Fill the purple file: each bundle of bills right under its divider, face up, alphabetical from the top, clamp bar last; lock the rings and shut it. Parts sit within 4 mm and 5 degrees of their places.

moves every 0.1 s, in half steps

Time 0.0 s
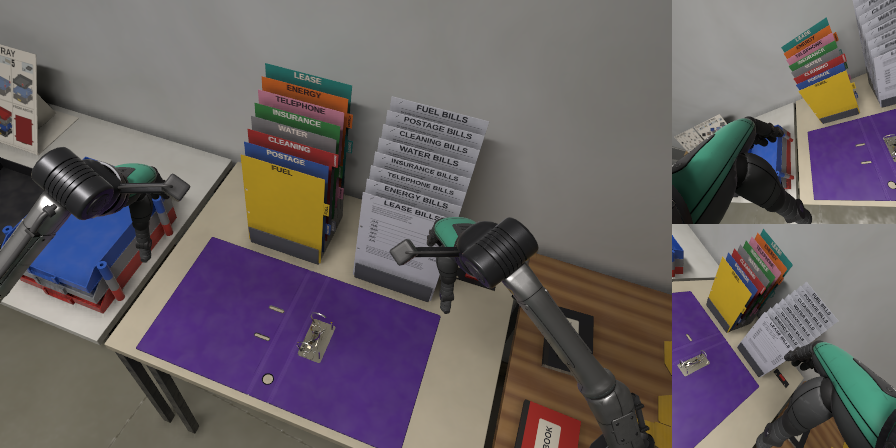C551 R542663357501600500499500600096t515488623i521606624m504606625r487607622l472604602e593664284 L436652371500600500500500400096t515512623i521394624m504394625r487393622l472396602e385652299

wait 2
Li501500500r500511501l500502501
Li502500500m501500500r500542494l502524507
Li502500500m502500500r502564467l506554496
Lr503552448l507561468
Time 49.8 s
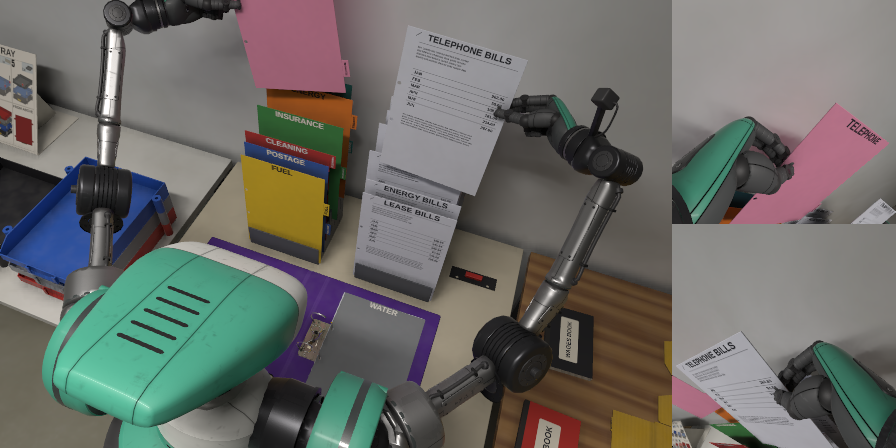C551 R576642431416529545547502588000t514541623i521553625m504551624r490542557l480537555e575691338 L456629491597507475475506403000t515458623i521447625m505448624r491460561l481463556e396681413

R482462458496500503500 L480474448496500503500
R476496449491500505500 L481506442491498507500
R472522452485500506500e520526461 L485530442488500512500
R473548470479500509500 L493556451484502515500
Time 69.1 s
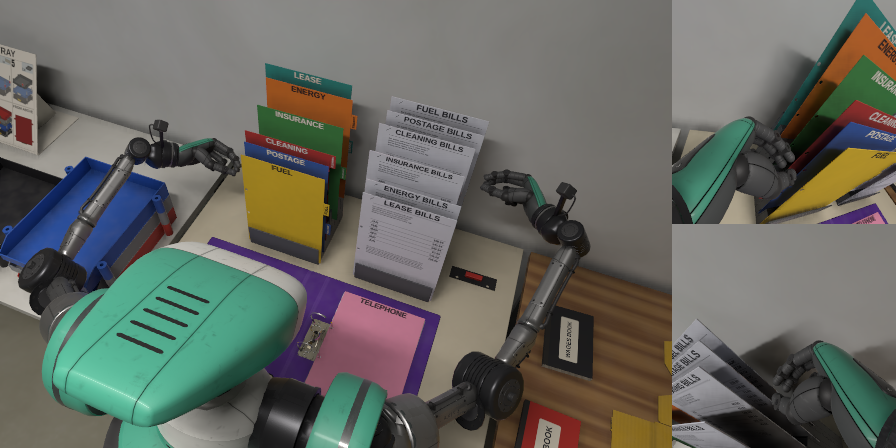C551 R589706444414525545547504588008t515535624i524558625m506558625r490540566l478539560e572719335 L444727474583542463463491407007t515464624i523442625m507442625r490460566l479461560e363724392

hold
hold
R487500506498494500500 L513500494
R472498512496488503500 L528502488
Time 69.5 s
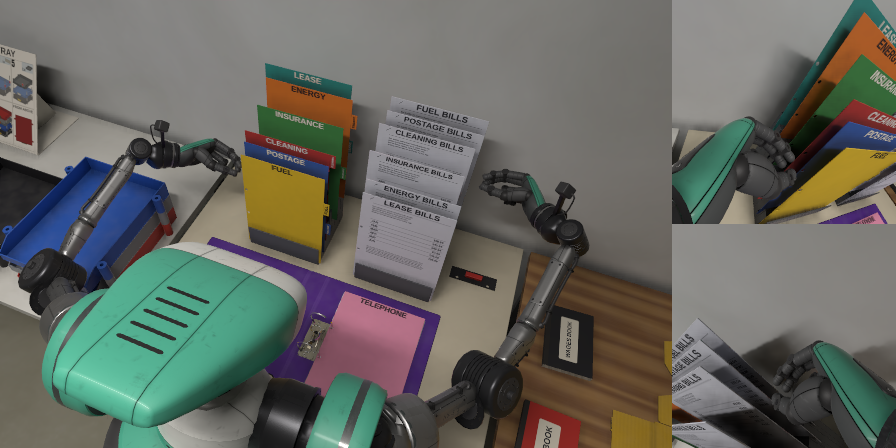C551 R587705445413525543545504589008t515535624i524558625m506558625r490540566l478539560e571719336 L446727473583542463463491407007t515464624i523442625m507442625r490460566l479461560e363724392

R462498516 L536502484
R462500516498494500500 L536502486
R468500513 L532498487
R471498510 L528498488
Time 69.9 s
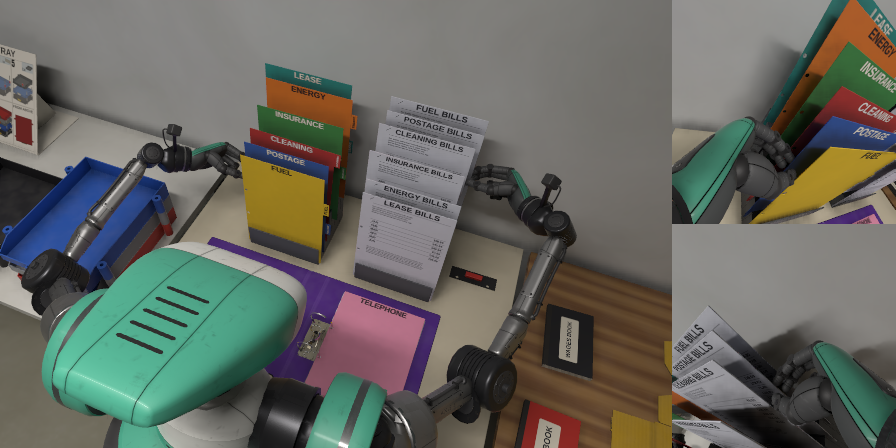C551 R580705448411525539542506591007t515535624i524558625m506558625r490540566l478539560e570719339 L452727470583542463464492407006t515464624i523444624m507442625r490460566l479461560e364725392

R483500507 L517500491i501498501
R492500503 Li501497501m500499500
Rm500501501 Li501497501
Li501497501
Rt500501501i500499501m500499501 Lt500498500i501500501m500502500
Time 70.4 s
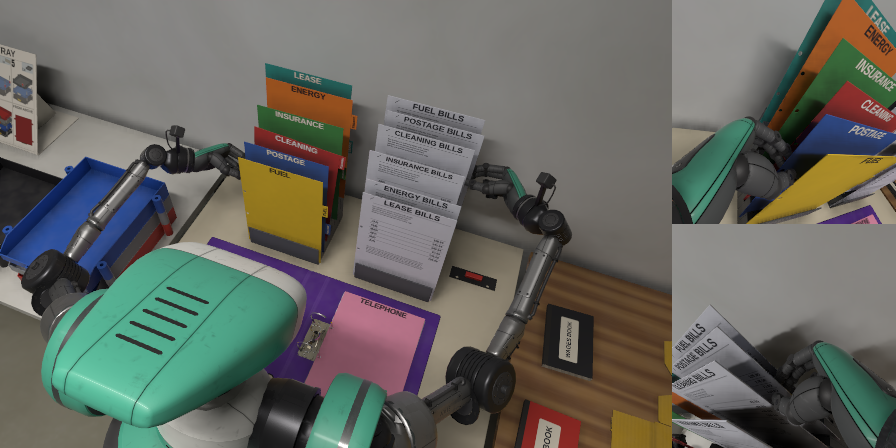C551 R578705448411525539542506591007t515535624i524558625m506557625r490540566l478539560e569720338 L454728469583542464464492407006t515464624i524444625m506443625r490460566l479461560e364725392

R500500500t500503500i500496500m500495500 L502500500t500496500i500503501m500504500
R498500498t500504500i500495500 L502500498t500496500i500504500m500505500
R499500496t500505500i500494500m500494500 L499500496t500496500i500505500m500505500
R499498496t500504500m500497500
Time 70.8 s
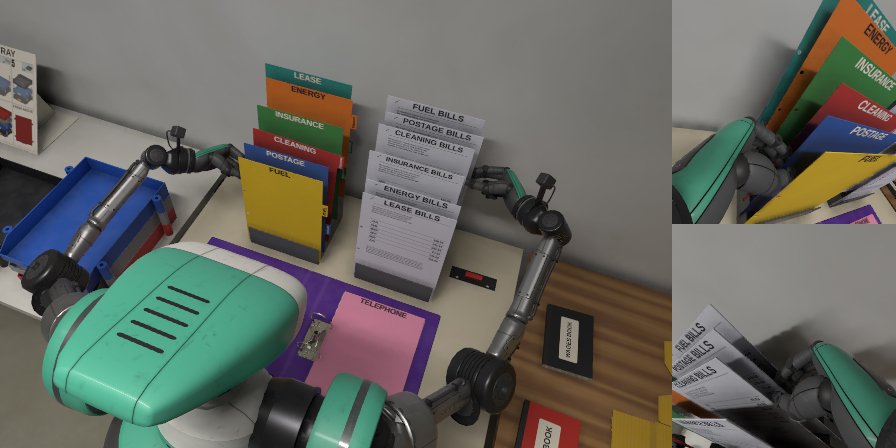C551 R578705448411525539542506591000t515538625i524553626m506553626r490540566l478539560e569721338 L454728469583542463463491407000t515461625i524447626m507447626r490460566l479461560e364725392

Rt500505498i499498499m500497498 Lt501489496i498506498m499504498r500499499l500500499
Rt502517492i497493496m499492494r500501498l501501498 Lt502477490i497510495m499509494r500500497l500500497
Rt504528486i496488493m499487491r500500497 Lt504468483i496514492m498513491l501500497
Rt504529485i497487493m499486491l501500497 Lt504470485r500500497
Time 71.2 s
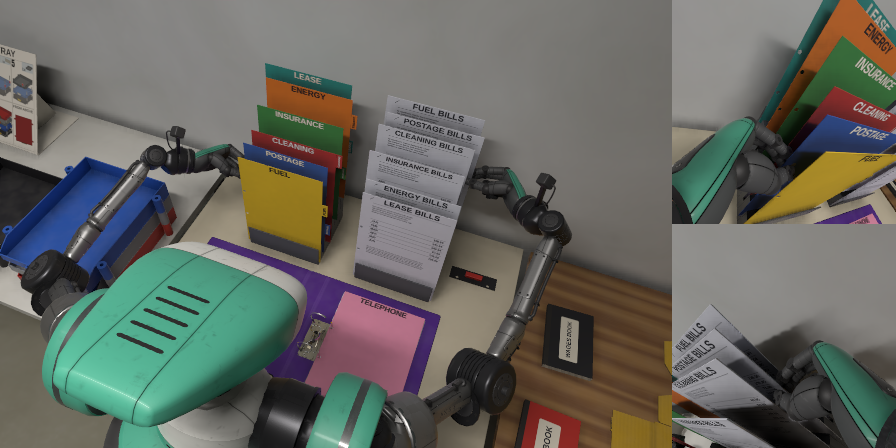C551 R578705448411525539542506591000t514541623i522552625m504552625r490540564l479540558e569721338 L454728469583542463463491407000t516458624i525448625m509448624r490460563l479461557e364725392

Rm500485492r500500497l501500497 Li495515493m497514492r500500497l501499497
Rr500500497 Lt503471485
Rr500500497l500500498 L500496498r500500497
Rr500500497l500500498 Li502516493r500499497l500500498
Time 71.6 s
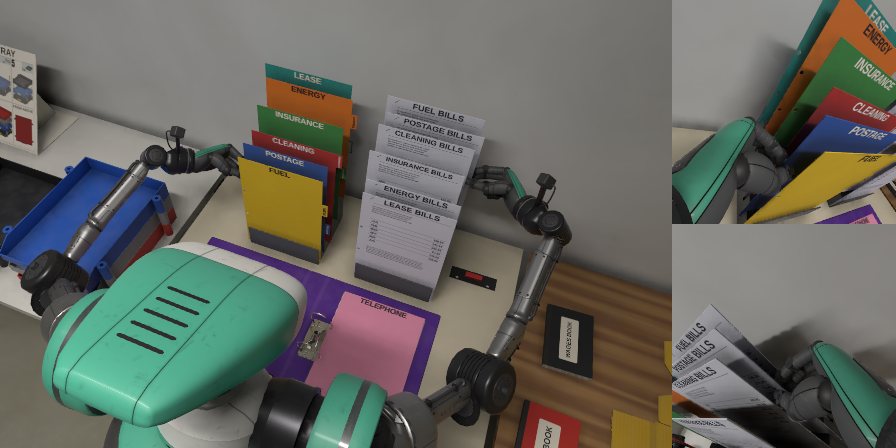C551 R578705448411525539542506591000t515541623i524551624m504552625r490540561l479540555e569721338 L454728469583542463463491407000t515459624i517448625m506448624r490460560l479460554e364725392

hold
Rr500501497l500501498 Lr500499498l500500498
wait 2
Rm500485491r500501498l500501498 Lt504471485i502514494r499499499l502502502
hold
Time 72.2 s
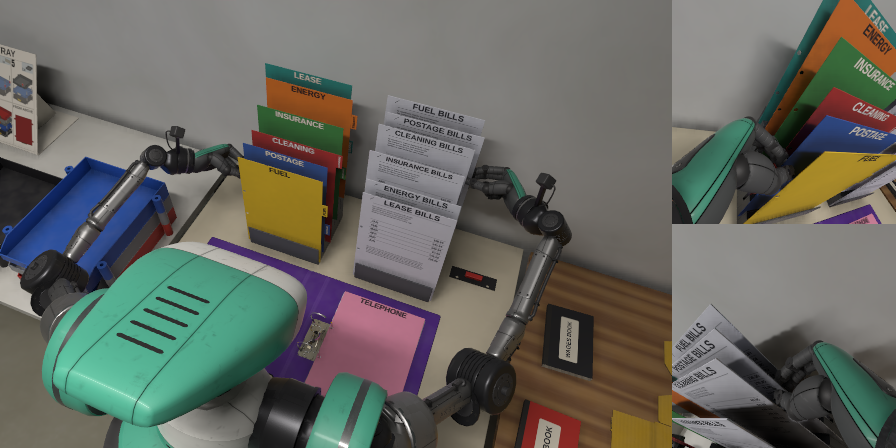C551 R578705448411525539542506591000t515541623i524551624m505552625r490541557l478541552e569721338 L454728469583542463463491407000t515458624i518448625m506448624r490459557l479460552e364725392

Ll501502503
Rr500502499l500501500 Ll501501502
hold
Lr500500499
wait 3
Rl502498502
hold
Rl501498502
Rl501498502
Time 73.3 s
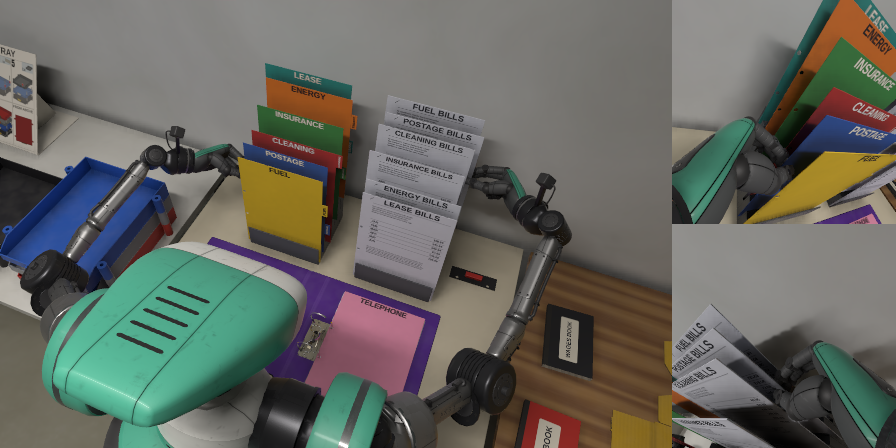C551 R578705448411525539542506591000t515541623i525551624m507552625r490543556l479539553e569721338 L454728469583542463463491407000t515458624i518448625m506448624r490458557l480463555e364725392

Rl501498502
Rl502498502
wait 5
R500498498
hold
hold
hold
R500496498 L500496500
R500492498 L498494500
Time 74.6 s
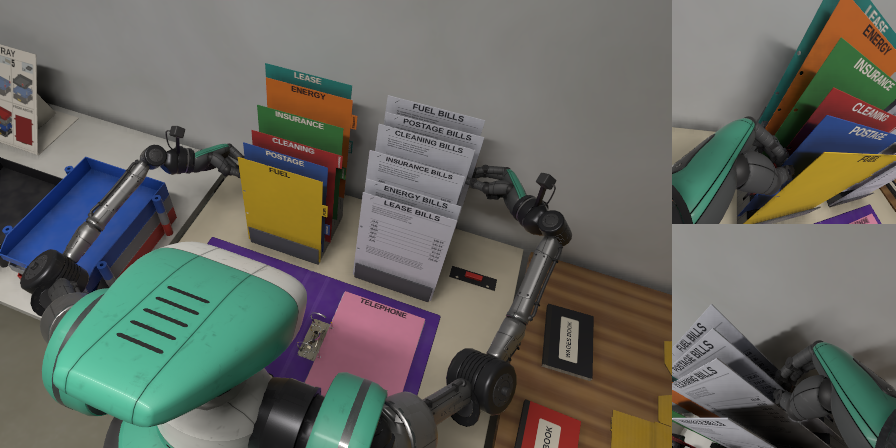C551 R578705448411525539542506591000t515541623i525551624m507552625r490543556l480538555e570721338 L454727469583542463463491407000t515458624i518448625m506448624r490458557l480463555e364725392

R506480497503504504500 L494482501501494496500
R511466494507508507500 L488470502503488491500
R515454494507510509500 L486458500504484489500
R513448494507510509500 L486452502504486489500
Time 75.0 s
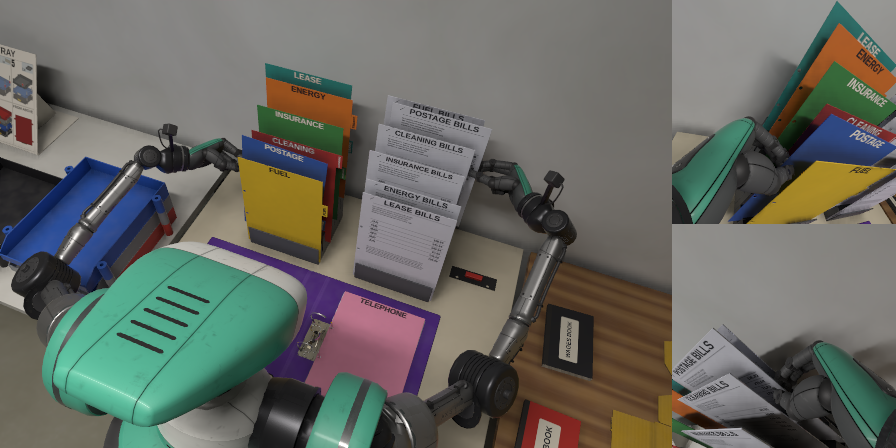C551 R580698447413520545546505589000t515541623i525552624m507552625r490543556l480538555e570721337 L452721470588538471471496404000t515458624i518448625m506448624r490458557l480463555e361724390

R510440497505506507500 L488444504502490490500
R508438499503502508500e507472505 L493442505499494492500
R506434501503500508500 L497436505497498492500
R506436499505502507500 L499436504497500494500e504478516
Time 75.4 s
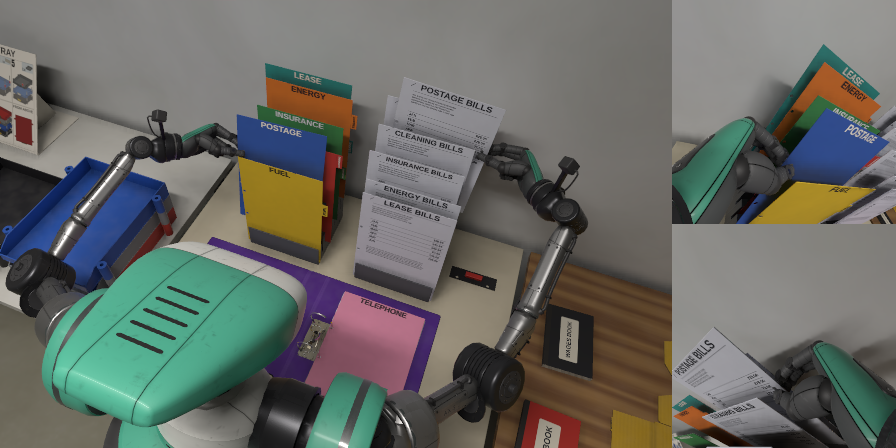C551 R582685447413514546547505588000t516541623i525552624m507552625r490543556l480538555e572716338 L451709471591533474474496403000t515458624i518448625m506449624r490458557l480463555e359721390

R506428497507502507500 L499434506
R508418497509500507500 L501428508500500498500
R506404497509500509500 L503412510498500498500
R506396499510500511500 L503396510497500496500
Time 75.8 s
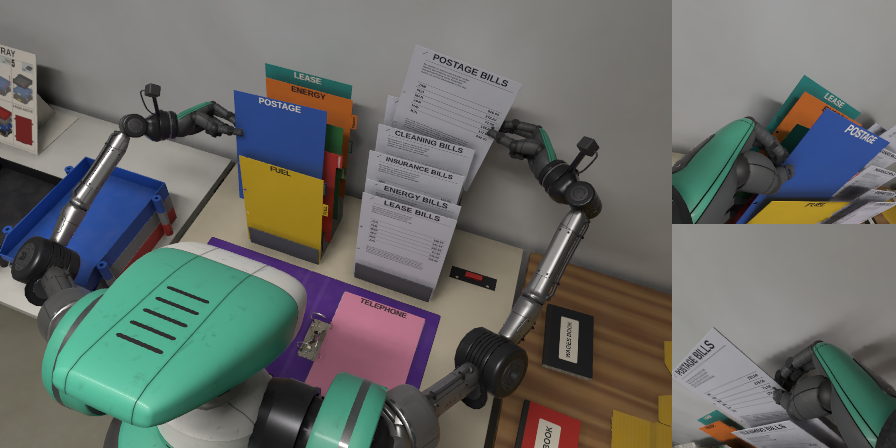C551 R583668447412507548548502588000t516541623i525552624m507552624r490543556l480538555e571709341 L451693473591532474474496404000t515458624i518448625m506449624r490458557l480463555e362716395

R508394497512502510500 L501392510
R505396493511502508500 L501396510
R505400491513500506500 L501398510
R502398490513500506500 L503398508500498498500
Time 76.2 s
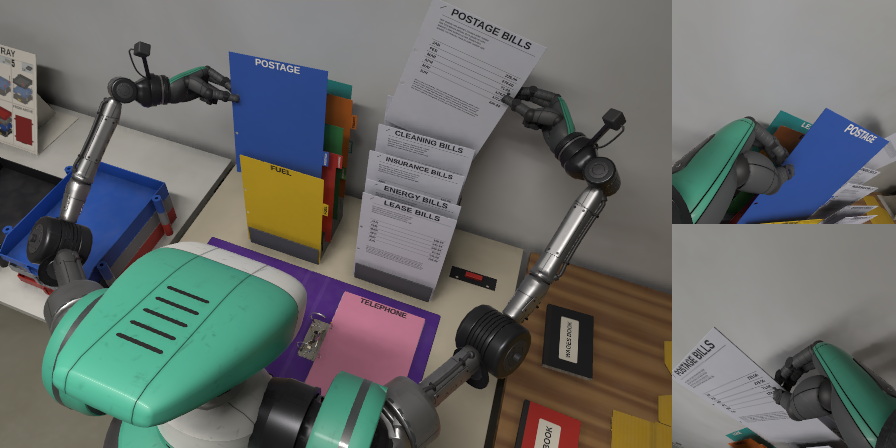C551 R584647446412498548548497588000t516541623i525552624m507552625r490543556l480538555e570697345 L452672475591531474474496404000t515458624i518448625m506449624r490458557l480463555e369709402

R500396488515500504500 L503398506
R500396484515500504500 L503396504502500498500
R497408480512500502500 L500402502e534440521
R494428475509500503500 L499412496
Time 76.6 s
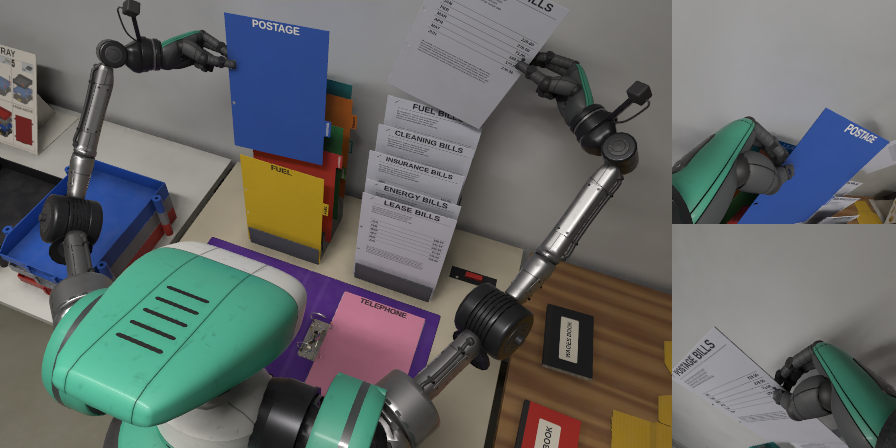C551 R584627442412493547548490587000t516541623i525552624m507552625r490543556l480538555e567684348 L452652476592530474474496404000t515458624i518448625m506449624r490458557l480463555e377698408

R488456461500502502500 L491432479
R480480448492502501500e531538465 L486456460498498500500
R474510445486500502500 L482488446494498503500
R468530450482498501500 L485514444488500504500
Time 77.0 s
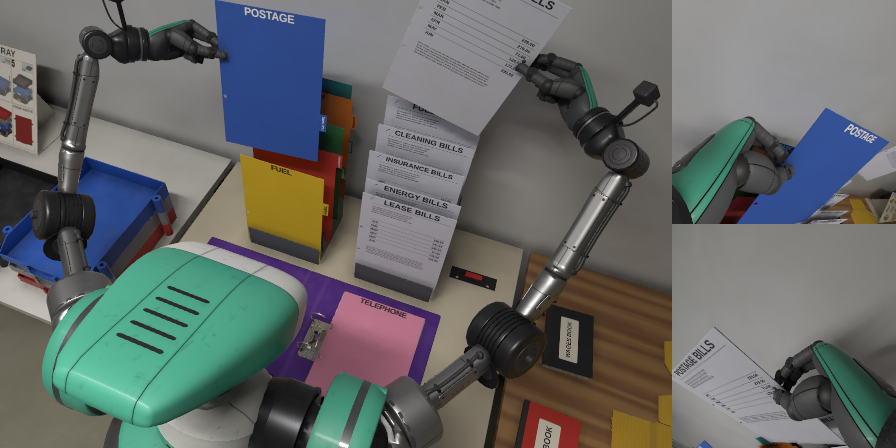C551 R580625433413495548548496587000t516541623i525552624m507552624r490543556l480538555e572689342 L450645468592531474475494403000t515458624i518448625m506449624r490458557l480463555e375693407

R467556458478498499500 L493544456481502507500
R468574464474498500500 L504562473473502510500
R466594465469496499500 L509570478471502510500
R464604461465496499500 L508572474471502510500
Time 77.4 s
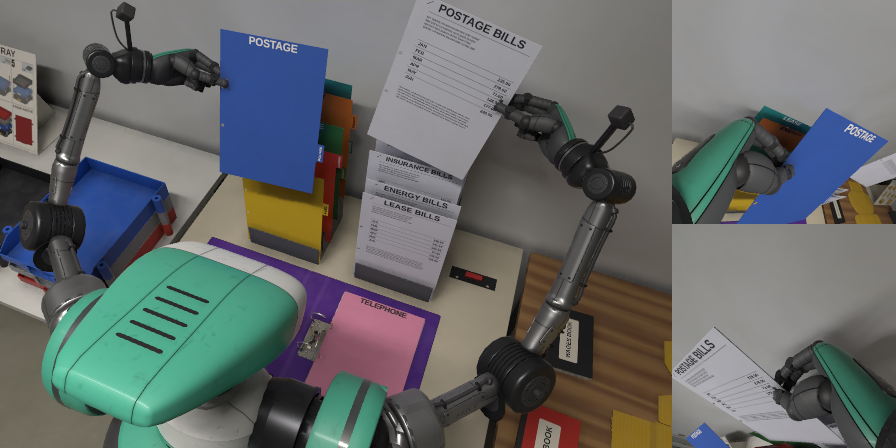C551 R573641425412505547548513587000t516541623i525552624m507552624r490543556l480538555e578700332 L450657461589531468475475406000t515458624i518448625m506449624r490458557l480463555e369698404

R463604457465494499500 L503570463473506510500
R465598455468494501500 L495570454475508510500e466516475
R469594452468494505500 L491580443472510512500e456514466
R472592450467492507500 L488592433468510513500
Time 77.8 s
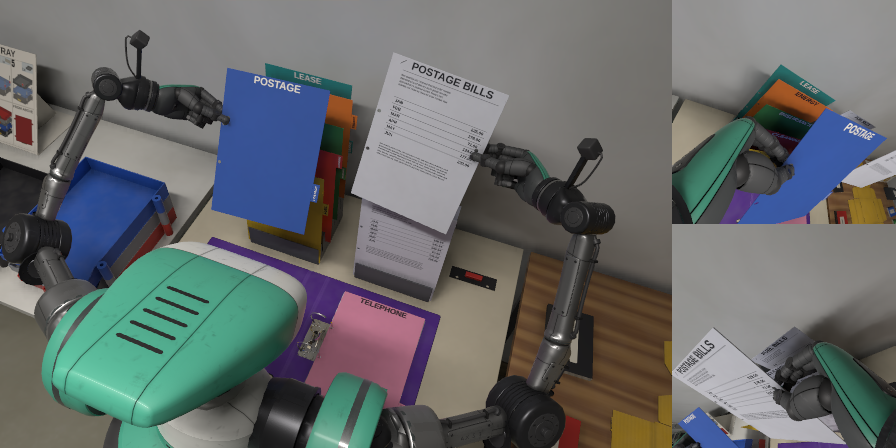C551 R566662416411513543545533583000t516541623i525552624m507552624r490543556l480538555e581709319 L449673451585531457473455415000t515458624i518448625m506449624r490458557l480463555e362701399

R475594443465490509500e509520428 L489600427466512513500
R478594435466490513500 L489602425466512513500
R477600429464490516500 L489604429466512513500
R475604425462488516500 L492606432466512513500
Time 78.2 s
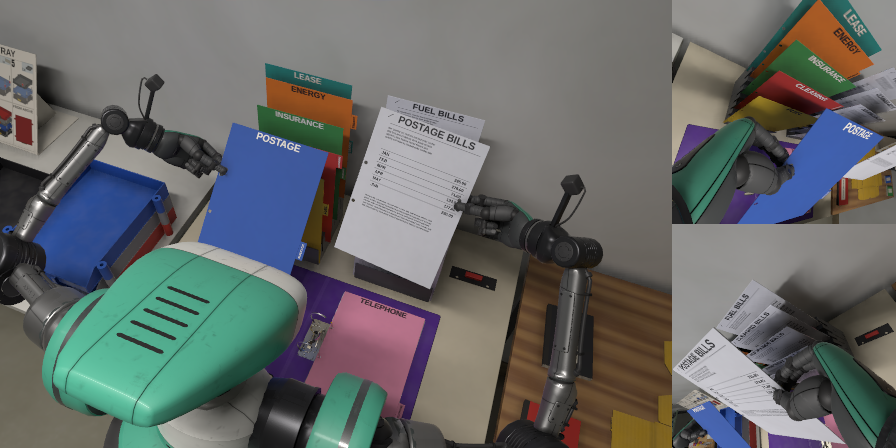C551 R561681402407514534536557574000t516541623i525552624m507551624r490543556l480538555e582713303 L447694436579526444473434430000t515458624i518448625m506449624r490458557l480463555e352703388

R475606425462488516500 L495610440464510514500
R475608427462488516500 L498614446464510516500
R475608429462488516500 L501616451464510516500
R477608431462488516500 L504616457464510514500
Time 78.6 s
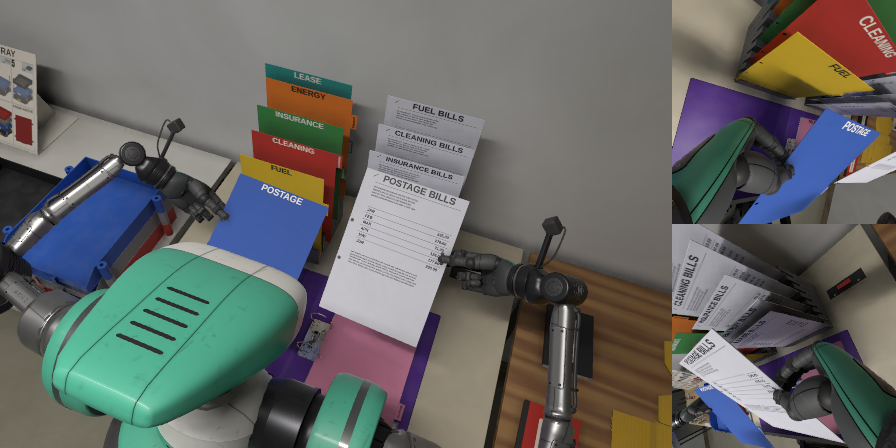C551 R556703387404511524523578559000t516541623i525552624m507551624r490543556l480538555e580716288 L446717424573518434476416451000t515458624i518448625m506449624r490458557l480463555e348703382

R480612436462490518500 L505606465466508513500
R484616446460492518500 L504592473471506510500
R489622457458492518500 L503568481479504509500
R495624466458492518500 L502544488487502506500
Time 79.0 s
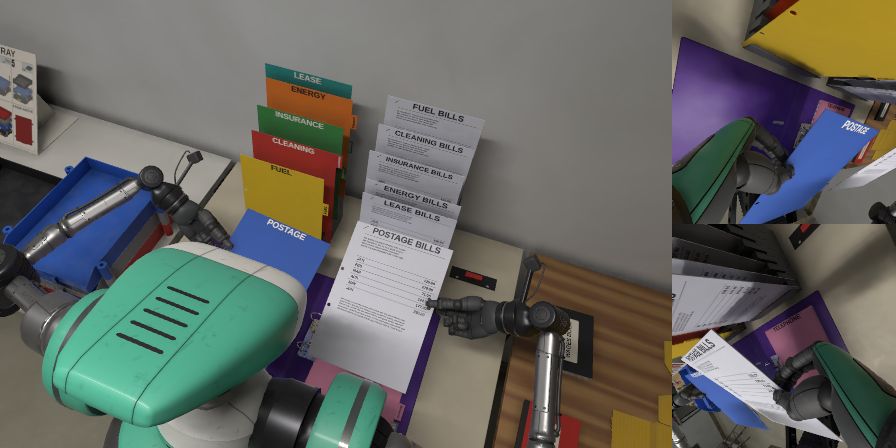C551 R553727377401504516510593535000t516541623i525552624m507551624r490543556l480538555e575725281 L447734419569510428481407469000t515458624i518448625m506449624r490458557l480463555e349709383

R498628476458494518500 L501520494
R499626482458496516500
R500614486460498514500
R500596490466498513500 L500500500
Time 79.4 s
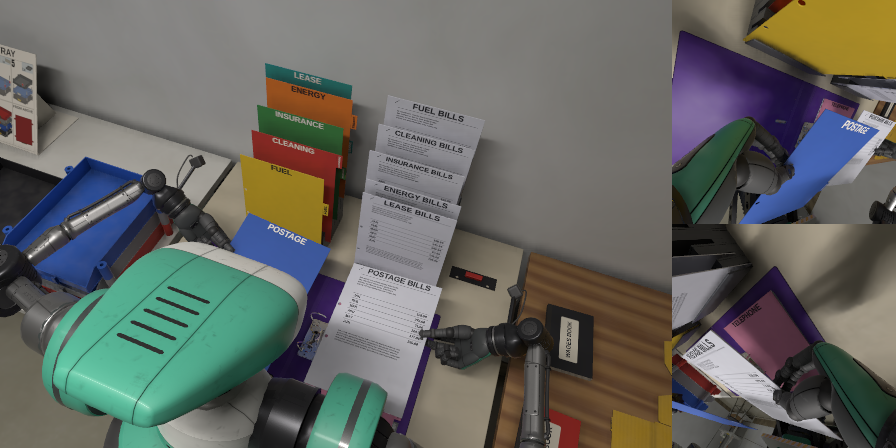C551 R552751374401497513498600508000t516541623i525552624m507551624r490543556l480538555e574727283 L447735418569509428481406470000t515458624i518448625m506449624r490458557l480463555e349710383

R501572494475498510500
R501548496485498506500
R499524496492500501500
hold
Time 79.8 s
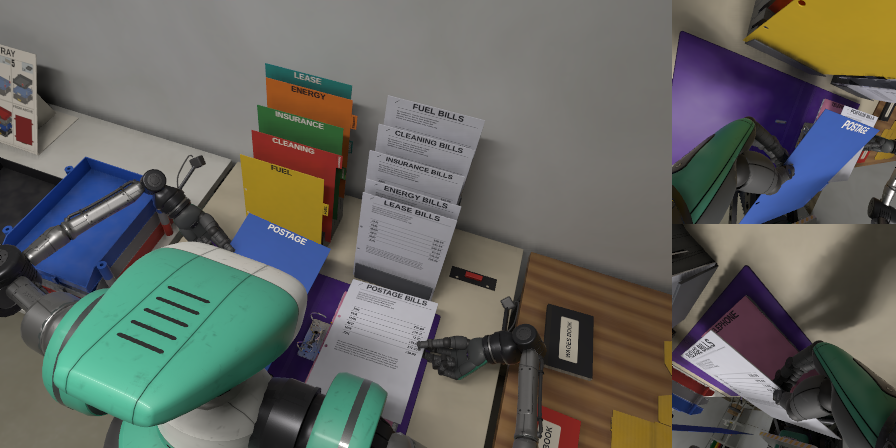C551 R552760373401494513494600498000t516541623i525551624m507551624r490543556l480538555e574730286 L447735418569509428482406470000t515458624i518448625m506449624r490458557l480463555e349710383

L500498500498500500500
hold
hold
R492502503499498494500 L513500494502500498500e503496504
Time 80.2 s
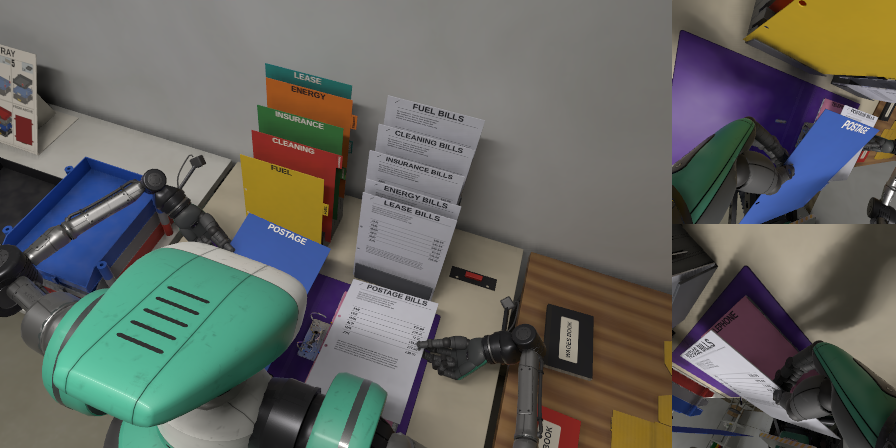C551 R552760373401495513494600498000t516541623i525551624m507551624r490543556l480538555e574730286 L448735418569509428482406471000t515458624i518448625m506449624r490458557l480463555e350710384

R483504507499498490500 L528498488
R479508507498498486500 L549498478504498497500
R481512507498500488500 L563500474503498495500
R486516504499500492500 L576500470503496495500
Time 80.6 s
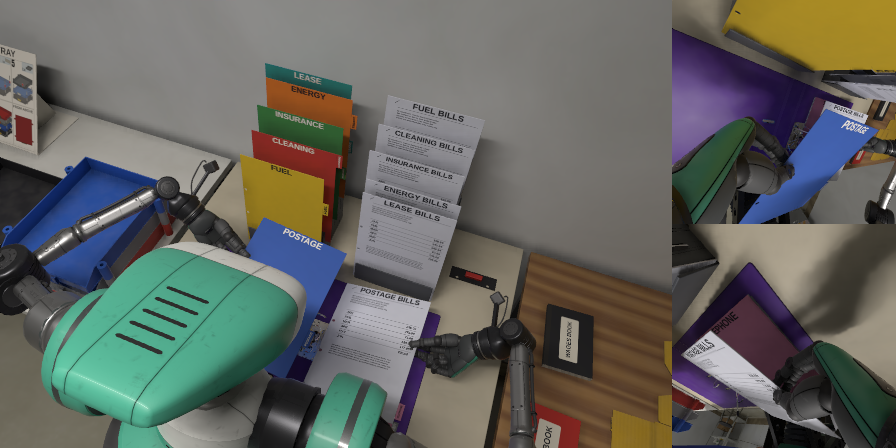C551 R548762374401504512503600496000t516541623i525551624m507551624r490543556l480538555e574729286 L458735414570509429479407468000t515458624i518448625m506449624r490458557l480463555e352712386

R492520501 L582500469503496495500
R498520500498500498500 L586500467505496495500
R500520500 L586498467505496493500
R498520500499500496500 L586498467505496493500
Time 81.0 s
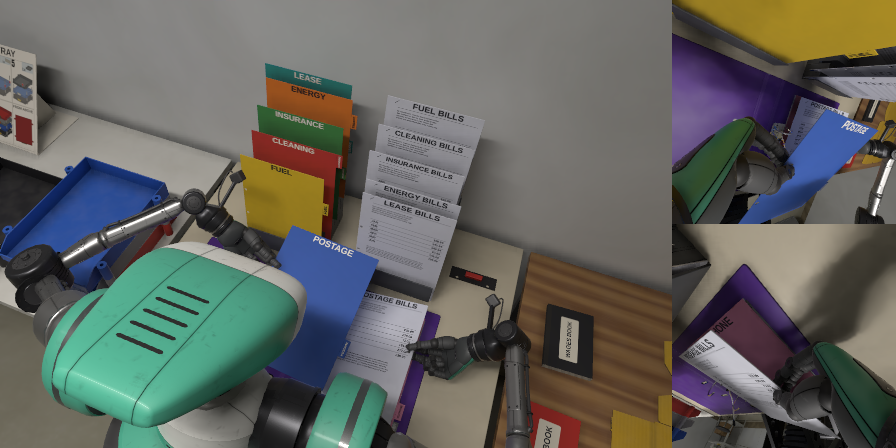C551 R548767375401505512505600495000t516541623i525551624m507551624r490543556l480538555e573730287 L476735408572509431477409465000t515458624i518448625m506449624r490458557l480463555e359719391

R498522500499500496500 L584500465505496493500
R498516500 L584500467505496495500
L584498467505496495500e553522528
L576498470503496495500
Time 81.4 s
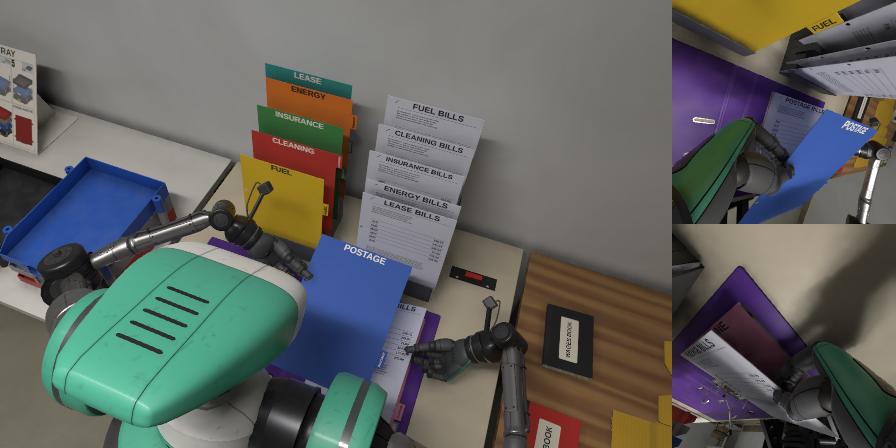C551 R547769375401507512507600495000t516541623i525551624m507551624r490543556l480538555e573731287 L493735401573509433475412461000t515458624i518448625m506449624r490458557l480463555e370725396

L565500474503496495500
L548500481
L532500487502498498500
L515500494
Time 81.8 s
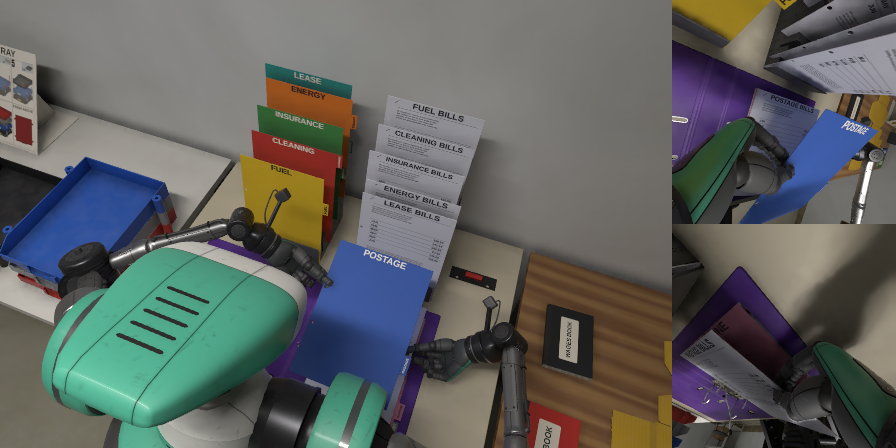C551 R548769375401507512507600495000t516541623i525551624m507551624r490543556l480538555e573731287 L502736397574508434473413459000t515458624i518448625m506449624r490458557l480463555e378728400

hold
hold
hold
L500498500
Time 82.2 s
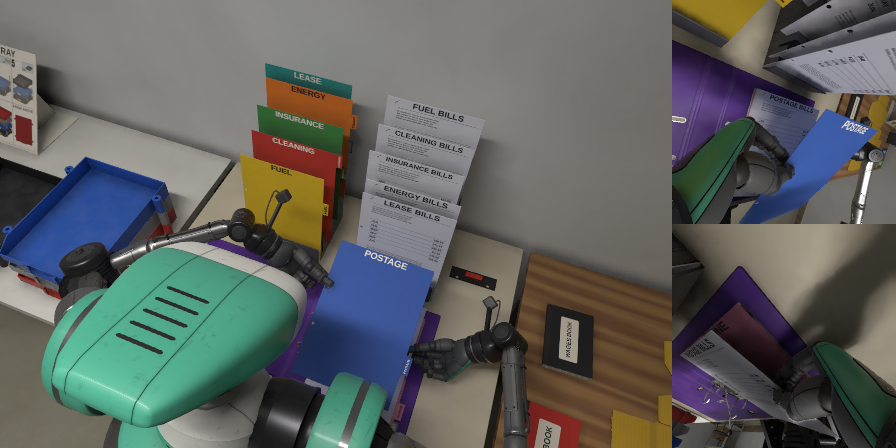C551 R547769375401507512507600495000t516541623i525551624m507551624r490543556l480538555e573731287 L502736397575508434473413459000t515458624i518448625m506449624r490458557l480463555e378728400

R500498500499500496500t501515494i498494497m499492496l500500501
R500498500499500490500t500499500i500499500m500499500l500500501
R500498500498500484500i500501500m500501500l501500500
R498502498498502476500t500499500i500502500m500502500l501500500
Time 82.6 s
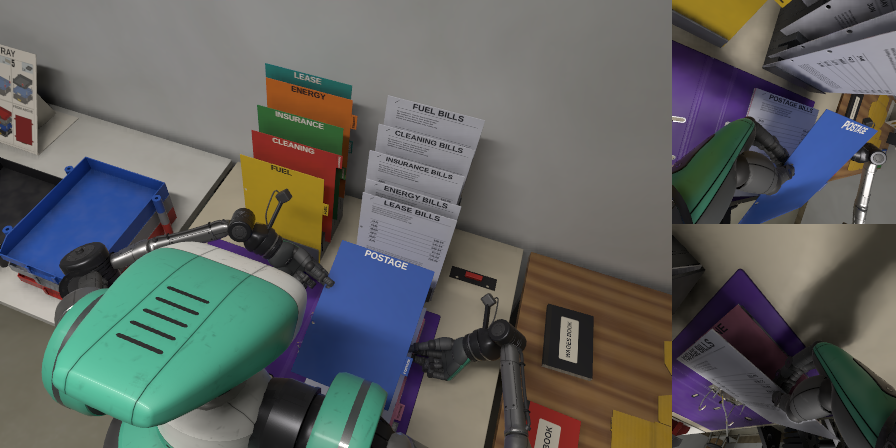C551 R548770375402515512515599494000t516538624i525553625m508552625r490543556l480537555e574730287 L502736397575508434473413459000t515458624i518448625m506449624r490458557l480463555e378728400

R498504498497502468500t500499500i500503500m500503500
R497508496498502460500t500498500i500503500m500503500
R497506496497504454500t499492500i500509500m500511500r500498504l500500501
R497502496497504452500t499491500i499511500m499512500r500499504l499501503
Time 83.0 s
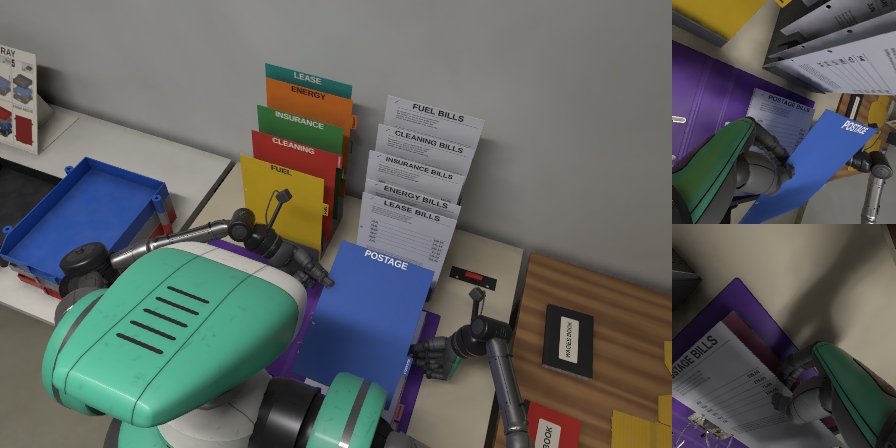C551 R547772374411543514542590491011t515534624i525559625m508560625r490542558l480537556e576723284 L502736397575508434473413459000t515458624i518448625m506449624r490458557l480463555e378728400

R499498496497504456500i501509500m499509500r500498507l499501502
R499502496496502460500t500496501i499506501
R503504495496502470500i499503501r499500503l500500501
R509504495t500499500r500500502l500500501
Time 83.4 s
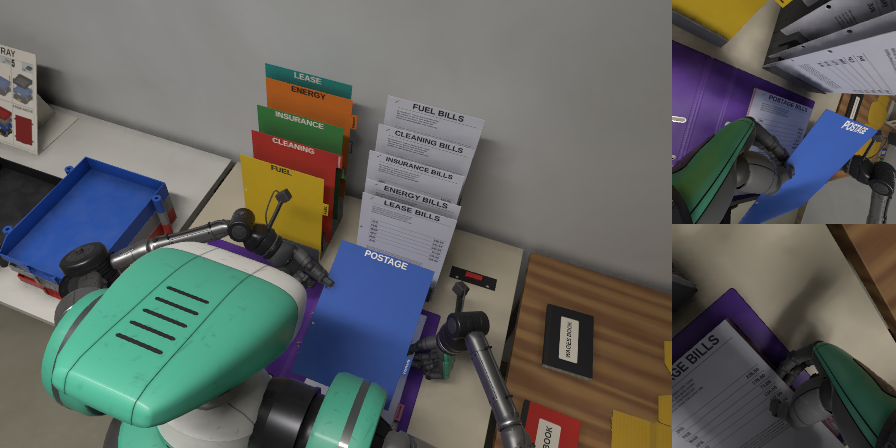C551 R548774373424564514563577488025t515528625i524568626m507567625r490541563l479538558e578719284 L502736397575508434473413459000t515458624i518448625m506449624r490458557l480463555e378728400

R515504494i499499500m499500500r500500502
R517502493i500498500l500501501
R519494493r500500502
R525486488502498500500
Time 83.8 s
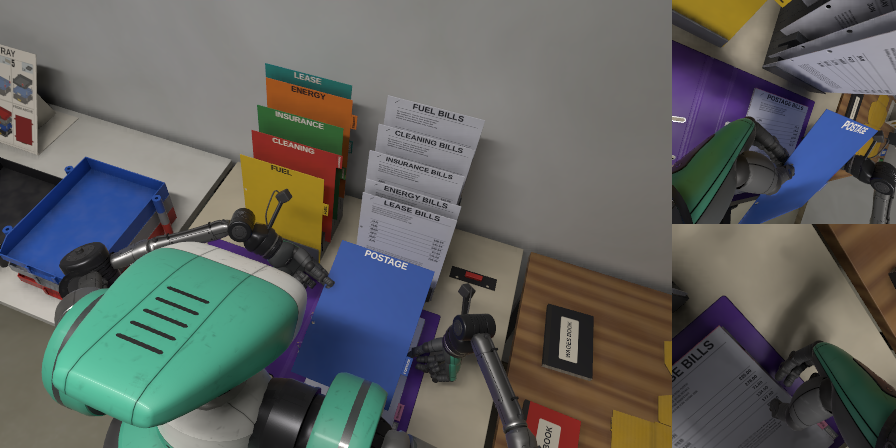C551 R552773372424564514563577488024t515528624i524566626m506567625r490541565l478539559e579716283 L502736397575508434473413459000t515458624i518448625m506449624r490458557l480463555e378728400

R528474488505496503500r500499501
R525462492507494509500e508448485
R518448501515490516500e502466486
R515436506519484521500e493504483
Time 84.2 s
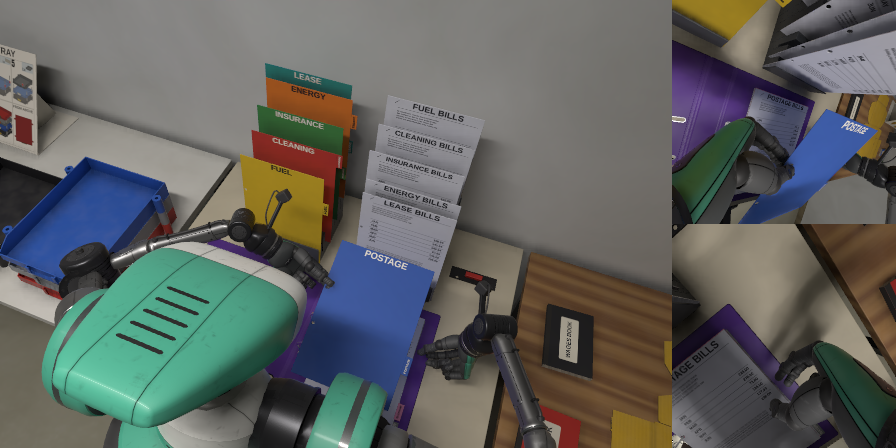C551 R557765371419557514557582497024t515528624i524566626m506567625r490540566l478539559e580707280 L502736397575508434473413459000t515458624i518448625m506449624r490458557l480463555e378729400

R515420508526478526500e487532484
R518406509531476534500
R518406509531476534500
R514414510529478532500
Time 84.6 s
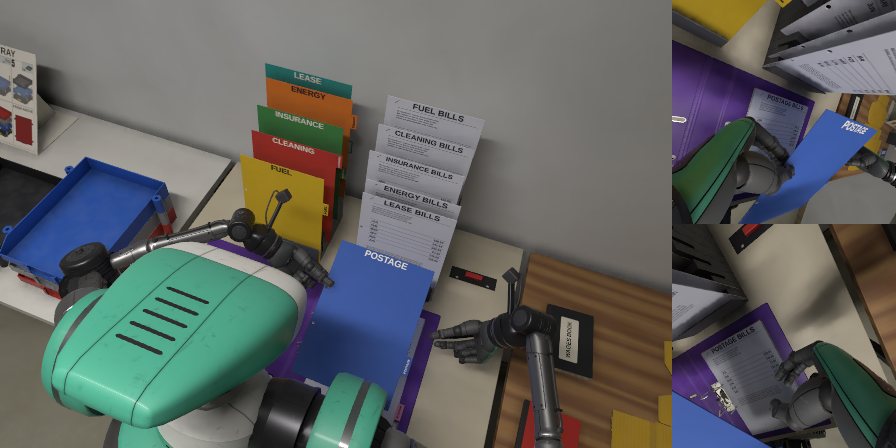C551 R560746373407536510537590523024t515528624i524566626m506567625r490540566l478539559e578713278 L502736397575508434474413459000t515458624i518448625m506449624r490458557l480463555e378728400

R500432514522482525500
R478450517517486518500
R457468523510492511500
R441484525
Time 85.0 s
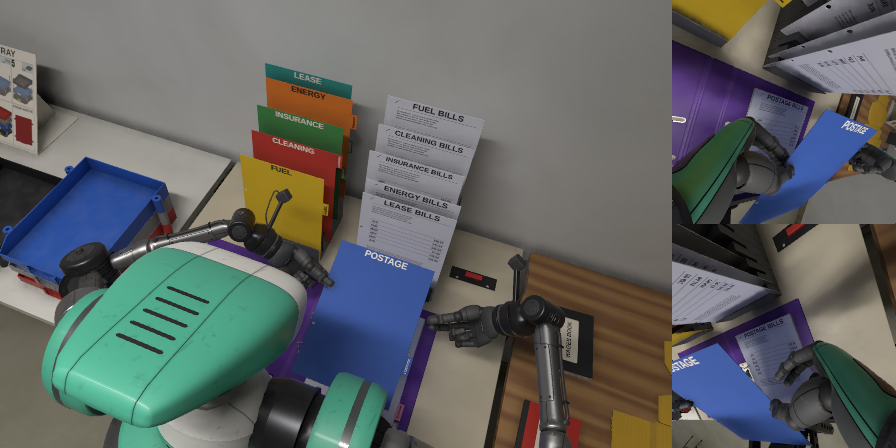C551 R554736376403524505524590535024t515528624i524566626m506567625r490540566l478539559e579712281 L502736397575508434474413459000t515458624i518448625m506449624r490458557l480463555e378728400

R441492523e508482511
R450496520
R468498513
R487498506
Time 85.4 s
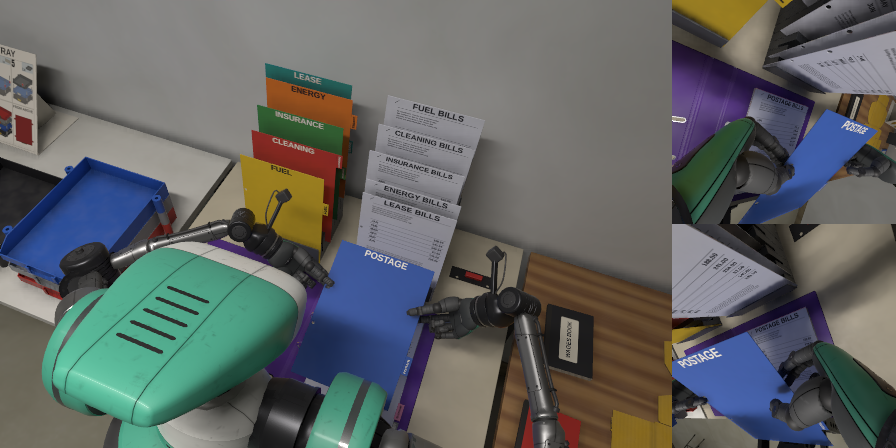C551 R545735380403524504524591535024t515528624i524566626m506567625r490540566l478539559e581709283 L502735397575508434473413459000t515458624i518448625m506449624r490458557l480463555e378729400

hold
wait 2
Rt500502500i500496499m500498500
Rt500504500i500494499m500496500
Ri500495500m500496500
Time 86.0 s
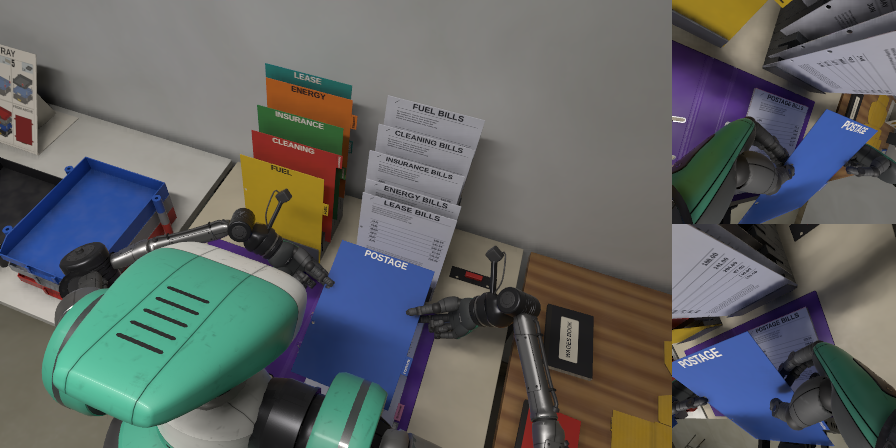C551 R545735380403524505524591535020t515529624i524563625m506565625r490540566l478539559e581709283 L502736397575508434473413459000t515458624i518448625m506449624r490458557l480463555e378729400

Rt500503500i500496500m500496500
Rt500503500i500496500m500496500
Rt500503500i500495500m500496500
Rt500503500m500496500
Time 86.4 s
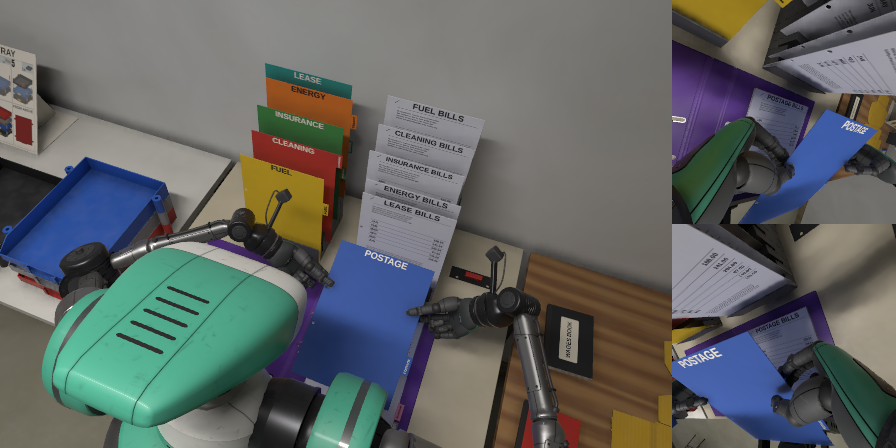C551 R546735380403524505524591535011t515533624i524558625m506560625r490540566l478539559e581709283 L502736397575508434473413459000t515458624i518448625m506449624r490458557l480463555e378729400

Rt500503500i500496500m500496500
Rt500503500i500495500m500496500
Rt500504500i500495500m500496500
Rt500504500m500495500
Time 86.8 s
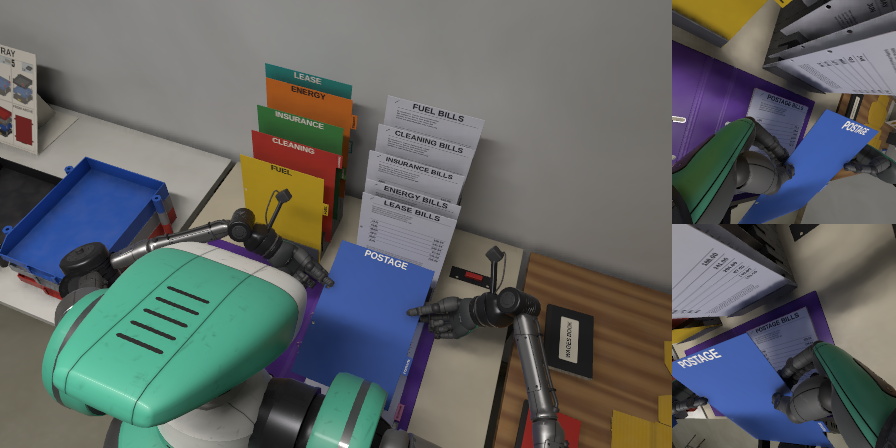C551 R546735380403524505524591535002t515537624i524553626m506555625r490540566l478539559e581709283 L502736397575508434473413459000t515458624i518448625m506449624r490458557l480463555e378729400

Rt500504500m500495500
Rt500504499i499497499m500499499
Rt502516494i497491496m500494496r500501498l501500499
Rt503526488i496486494m499489493r500500497l501500497
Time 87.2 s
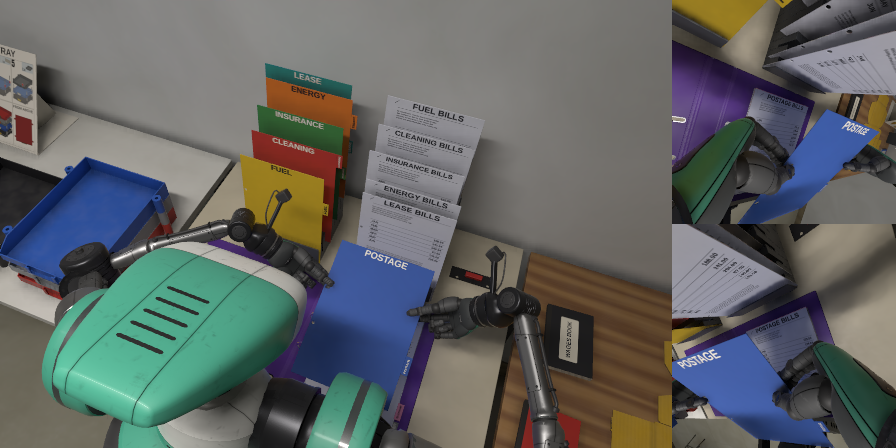C551 R546735380403524505524591535000t515539624i524551625m506552625r490540566l479539559e581709283 L502735397575508434473413459000t515458624i518448625m506449624r490458557l480463555e378729400

Rt504529485i496484492m499487492
Ri495483492r500500497l501500497
Rm500487493r500500497l501501498
Rr500500497l500501498
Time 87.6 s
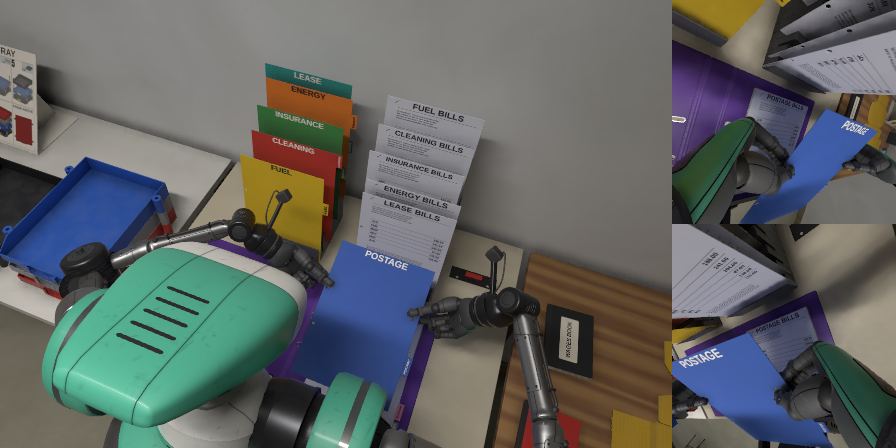C551 R545735380403524505524591535000t515541623i524551625m504551624r490540562l479539555e581709283 L503736397575508434473413459000t516458624i518448625m506449624r490458557l480463555e378729400

Rt504528486r500500497l500500498
hold
Rr500500498l502498501
hold
Rl502498502
Rl501499501
hold
Ri494484493
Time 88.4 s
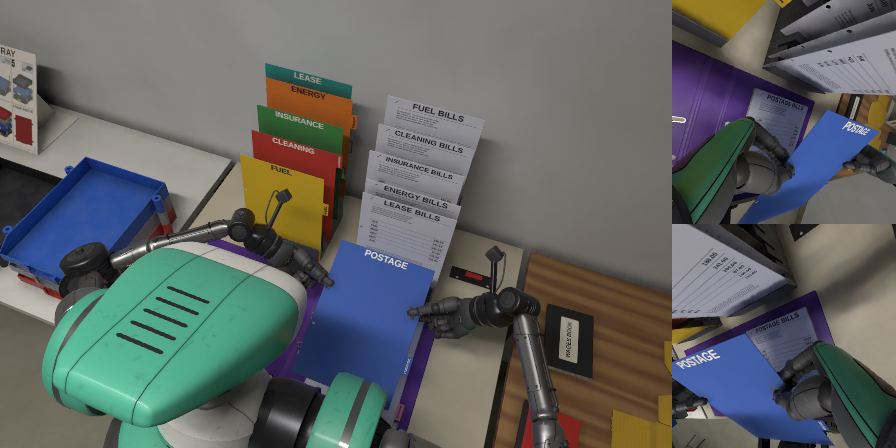C551 R545735380403524505524591535000t516541623i525550625m506551624r491540559l480537555e581709283 L502736397575508434473413459000t516458624i518448625m506449624r490458557l480463555e378729400

hold
hold
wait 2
R500502500 L500502500t501485494i501508497m499507497l500500501
R500504500 L500506500t501500500i500501500m500501500l500500501
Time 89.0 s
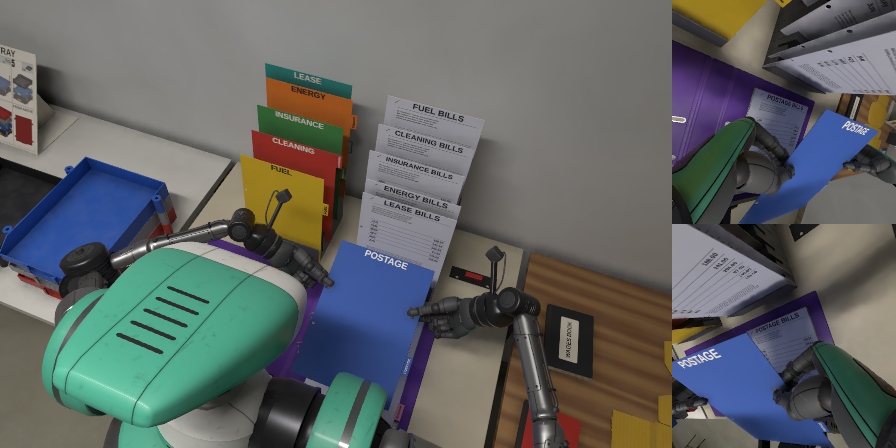C551 R546735380403524505524591535000t515541623i523550626m506551624r491540559l480537555e581709283 L502736397575508434473413459000t516458624i518447625m506449624r490458557l480463555e378729400

R500506500 L498508500t500501500i500499500m500499500l501500500
R500508498 L496506501t500501500i499498500m500498500l501500500
R498508498 L485504506t500501500i499497500m500498500
R500506498 L472504514t500502500i499497500m500497500r500500501
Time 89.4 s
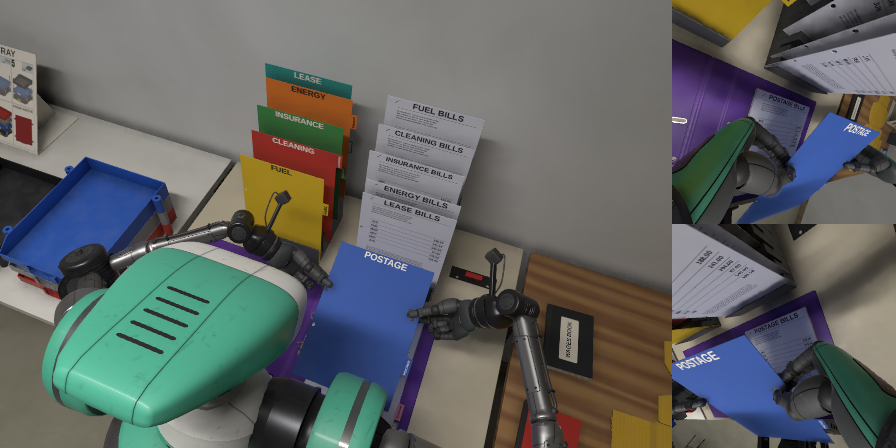C551 R546737380403524505524591535000t515541623i523550626m506551624r491540559l480537555e580710283 L501737398575508434473413459000t516461624i518445626m506447625r490458557l479463555e377729399

R508510499494500503500 L455502523i500497500m500497500l500500501
R516514496487500508500 L441500527i501498500r500500502
R525522492478498515500 L435494526t500501500i503498500m500498500
R531530489470498519500 L433488524i504499500r500501506l500499501
